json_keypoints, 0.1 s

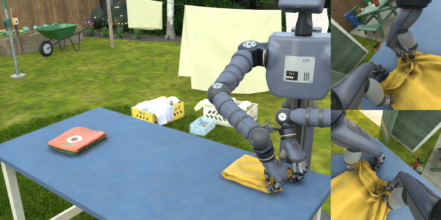R 532 -31 21, -23 -31 -92, -1 95 -32, 0, tips 15 38 123, 22 51 126, 3 47 125, -12 47 122, -28 49 109. L 435 14 20, 0 -17 -99, -68 -73 12, 61, tips 15 -10 124, 21 -83 125, 5 -87 124, -12 -84 122, -28 -86 109. Base. Camera 1767 137 785, -84 -40 -35, -42 91 -4
{"right": {"points": [559.5, 6.9, 131.3, 532.1, -40.0, 23.8, 531.9, -21.0, 17.4], "thumb": [14.9, 37.6, 123.2], "index": [21.7, 51.4, 126.0], "middle": [2.9, 46.9, 125.0], "ring": [-12.1, 46.7, 121.8], "little": [-27.6, 49.0, 109.3]}, "left": {"points": [434.8, 34.5, 137.8, 407.7, -15.0, 24.5, 462.2, 43.6, 14.6], "thumb": [15.0, -9.5, 124.5], "index": [20.8, -83.1, 125.3], "middle": [4.7, -87.2, 124.0], "ring": [-12.1, -84.1, 121.7], "little": [-27.6, -85.7, 109.0]}, "base": [0.0, 0.0, 0.000]}

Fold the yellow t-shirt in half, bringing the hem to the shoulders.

{"right": {"points": [562.6, 7.1, 129.1, 535.3, -40.0, 21.7, 535.0, -21.0, 15.3], "thumb": [22.0, 79.5, 98.2], "index": [17.7, 22.3, 110.1], "middle": [5.9, 34.6, 117.4], "ring": [-12.2, 46.9, 121.9], "little": [-27.3, 49.1, 109.2]}, "left": {"points": [436.9, 35.6, 136.8, 410.0, -12.6, 23.0, 464.1, 45.5, 13.7], "thumb": [15.0, -11.3, 124.4], "index": [20.8, -82.9, 125.2], "middle": [3.7, -89.0, 125.6], "ring": [-12.1, -83.8, 121.8], "little": [-27.6, -85.9, 108.9]}}
